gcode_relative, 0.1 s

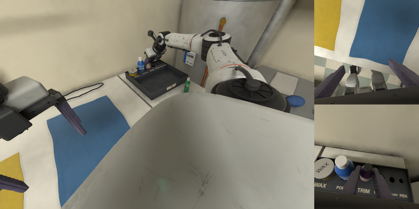R 537 -758 78, 59 -26 -77, -40 -92 0, 35. L 367 -64 201, 0 0 -100, 0 -100 0, 128. Base. Head -63 45. Camera 107 -72 476, 32 -62 -71, -89 -46 0

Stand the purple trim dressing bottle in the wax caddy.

T1 G91 G1 X0.0 Y0.0 Z0.0 A0.0 B0.0 C0.0 S50.0
